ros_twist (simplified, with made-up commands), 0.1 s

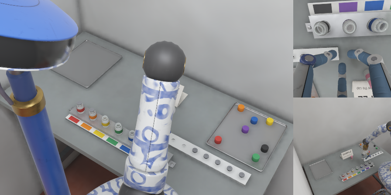R 413 161 81, 0 0 -100, 56 83 0, 27, tips 0 -21 147, 19 10 146, -18 11 146. Base. Camera -327 -278 1134, 57 39 -72, 55 -83 0

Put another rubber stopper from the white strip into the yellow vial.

twist: {linear: {x: 0.050, y: -0.228, z: -0.039}, angular: {x: 0.08, y: -0.02, z: -0.05}}
gripper: {position: 0.027}
thumb: {thumb_x: 0.000, thumb_y: 0.000, thumb_z: 0.000}
index: {index_x: 0.000, index_y: 0.000, index_z: 0.000}
middle: {middle_x: 0.000, middle_y: 0.000, middle_z: 0.000}
cmd_vel: {linear: {x: 0.000, y: 0.000}, angular: {z: 0.00}}
